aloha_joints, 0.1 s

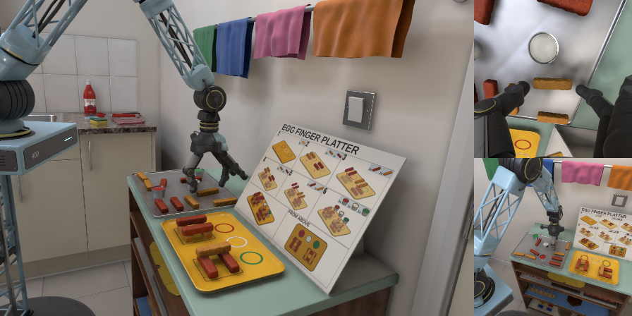R joints 10 35 20 115 -21 32 -9, 649 60 903, 1 1 -100, 84 54 1, 83, tips 0 -54 176, 30 122 160, 0 52 178, -30 125 157. Torso joints 518. Camera 672 -961 1277, 6 96 -27, 100 -5 5
[0.181, 0.613, 0.347, 2.009, -0.363, 0.565, -0.155, 0.54, 0.000, -0.054, 0.176, 0.030, 0.122, 0.160, 0.000, 0.052, 0.178, -0.030, 0.125, 0.157, 0.518]

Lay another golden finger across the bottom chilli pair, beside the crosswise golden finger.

[0.169, 0.634, 0.333, 2.011, -0.375, 0.540, -0.145, 0.49, 0.000, -0.049, 0.176, 0.030, 0.126, 0.156, 0.000, 0.047, 0.178, -0.030, 0.124, 0.158, 0.518]
